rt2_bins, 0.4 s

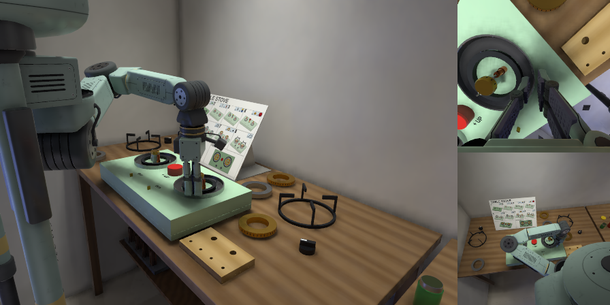R 490 -117 100, 3 1 -100, -84 -54 -3, 13. Base. Camera -51 -640 445, 76 57 -31, 61 -79 3

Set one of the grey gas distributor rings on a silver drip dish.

0 128 128 144 128 128 128 227 128 128 128
